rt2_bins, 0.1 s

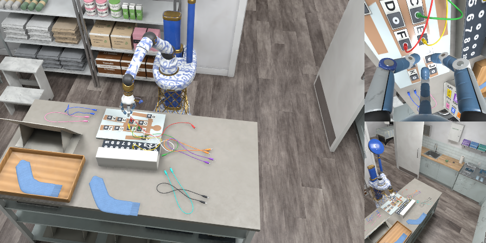R 623 -193 151, 25 -6 -97, 72 -66 22, 24, tips 0 -20 146, 17 10 146, -17 10 147. Base. Camera 2036 307 1796, -64 -6 -76, -11 99 1

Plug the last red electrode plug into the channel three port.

0 122 151 127 142 124 107 211 128 128 128 128 128 128 128 128 128 128 128 128
